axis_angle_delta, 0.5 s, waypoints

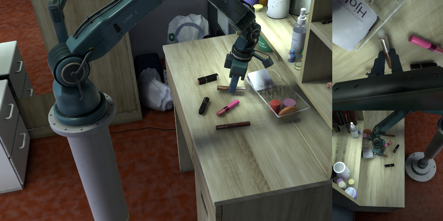R 469 170 24, -19 8 -98, -38 -92 0, 15. Camera 139 -864 825, 8 77 -63, 98 -17 -9

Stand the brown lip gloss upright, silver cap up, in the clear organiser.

position: 0.0 -1.0 6.8; rotation: -0.43 -0.90 -0.05 17.6; gripper: 0.0
